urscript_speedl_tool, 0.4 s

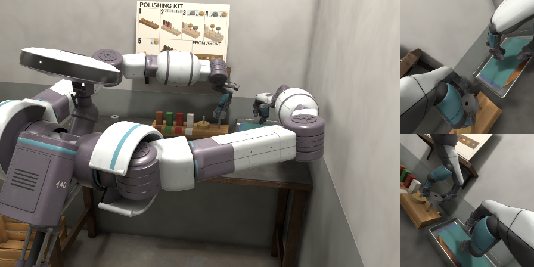R 291 659 1597, -7 92 37, -27 -38 88, 25, tips 21 35 153, 30 80 155, 5 81 154. L 113 654 1640, -16 98 7, -41 0 -91, 50, tips 21 -22 153, 30 -92 155, 6 -92 154. Base. Camera 1582, 1 43 91, 100 -3 0

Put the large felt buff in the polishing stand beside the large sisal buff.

speedl(in_tool([0.000, 0.000, 0.000, 0.00, 0.00, 0.00]), a=5) # right
rq_move(202) # right
set_thumb([0.000, 0.000, 0.000]) # right
set_index([0.000, 0.000, 0.000]) # right
set_middle([0.000, 0.000, 0.000]) # right
speedl(in_tool([-0.001, -0.012, 0.003, 0.00, 0.00, 0.00]), a=5) # left
rq_move(179) # left
set_thumb([0.000, 0.000, 0.000]) # left
set_index([0.000, 0.000, 0.000]) # left
set_middle([0.000, 0.000, 0.000]) # left
set_base([0.000, 0.000, 0.000])
